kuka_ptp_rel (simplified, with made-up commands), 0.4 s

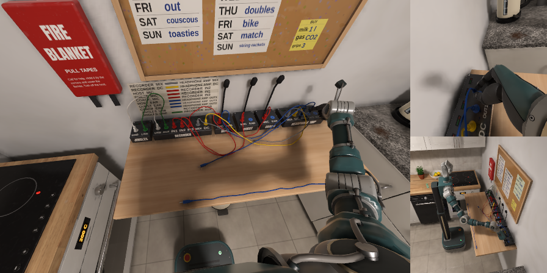R joints 33 45 4 54 22 -49 89, 647 -640 1007, 75 15 -65, 0 -97 -22, 0, tips 12 37 125, 17 55 126, 6 45 63, -10 43 56, -22 42 51. Torso joints 812. Base. Head -7 52. Camera 129 -15 1527, 62 -7 -79, -12 -99 0

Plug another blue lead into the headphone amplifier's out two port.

PTP_REL {A1 0.94, A2 0.09, A3 0.27, A4 -1.14, A5 1.83, A6 -1.09, A7 -1.10}
SET_thumb({thumb_x 1.2, thumb_y 0.7, thumb_z -0.8})
SET_index({index_x 0.1, index_y 1.1, index_z 0.8})
